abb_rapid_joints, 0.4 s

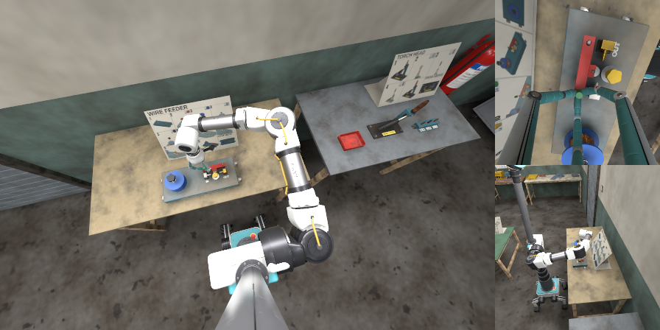R joints 111 6 -110 83 -71 74 92, 494 132 78, -2 1 -100, -94 34 2, 8, tips 0 -8 198, 12 8 198, -7 4 198. Torso joints 277. Base. Camera 117 -18 976, 35 -8 -93, -24 -97 0
MoveAbsJ [110.8,5.5,-109.8,83.1,-71.3,74.1,91.9], vmax, fine, tool0;
g_MoveTo 7.7;
Set_thumb [0.0,-8.3,197.8];
Set_index [12.4,7.6,198.4];
Set_middle [-6.8,4.1,197.9];
Set_torso [277.4];
Set_base [0.0,0.0,0.0];

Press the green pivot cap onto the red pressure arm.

MoveAbsJ [110.2,5.4,-110.2,83.1,-71.8,73.5,92.1], vmax, fine, tool0;
g_MoveTo 30.7;
Set_thumb [1.0,13.8,189.6];
Set_index [-23.2,-11.6,179.8];
Set_middle [23.2,-9.9,182.9];
Set_base [-0.1,0.2,0.0];
